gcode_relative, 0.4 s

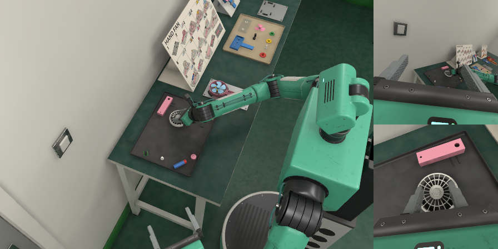R 659 -205 37, 68 -15 -72, -21 -98 1, 52. L 417 418 475, 73 -68 -7, -67 -73 13, 110. Base. Camera 252 718 1526, 20 -50 -84, -92 -38 1

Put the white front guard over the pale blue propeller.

T1 G91 G1 X0.0 Y0.1 Z-0.7 A0.0 B0.0 C0.0 S0.0
